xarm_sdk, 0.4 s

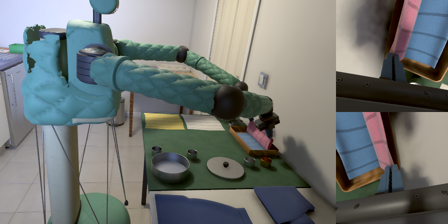R 981 -169 112, 47 14 -87, 88 0 47, 3. L 982 49 112, 47 -14 -87, -88 0 -47, 2. Base. Camera 226 -1238 646, 16 92 -36, 99 -14 9
right.set_servo_cartesian([981.2, -169.5, 111.7, 151.7, -7.2, 93.9])
right.set_gripper_position(23)
left.set_servo_cartesian([981.6, 49.5, 111.7, -151.5, -7.1, -93.8])
left.set_gripper_position(19)
base.move(0.0, 0.0, 0.0)

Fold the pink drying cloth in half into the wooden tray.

right.set_servo_cartesian([959.5, -169.6, 89.9, 153.5, -7.4, 93.6])
right.set_gripper_position(46)
left.set_servo_cartesian([959.8, 49.0, 89.6, -153.4, -7.2, -93.6])
left.set_gripper_position(0)
